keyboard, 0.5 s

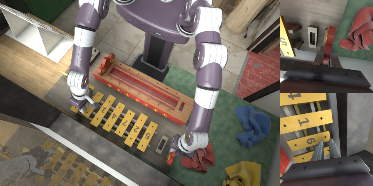R -232 780 212, -13 96 -23, -47 -27 -84, 21. L 202 797 18, -10 98 -17, 87 1 -50, 20. Base. Camera 1675, 4 93 35, 100 -5 0

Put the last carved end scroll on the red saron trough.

L> d1 r24 x20
